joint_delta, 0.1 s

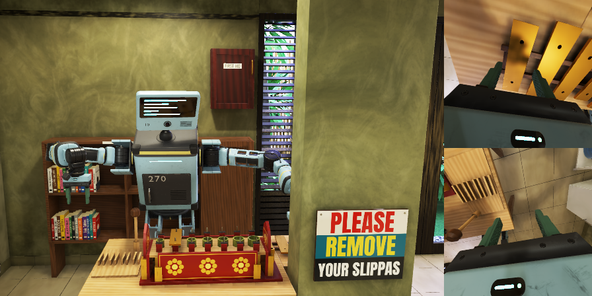R joints 139 64 -102 104 -79 95 -140, 480 -368 1013, 0 0 -100, 0 -100 0, 70. L joints 118 80 -116 71 99 -67 -14, 423 659 799, 0 0 -100, -5 -100 0, 64. Torso joints 402. Base. Camera 2189 156 1538, -98 7 -17, 7 100 1

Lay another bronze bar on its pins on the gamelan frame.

L462486496478520536485500 B500500500
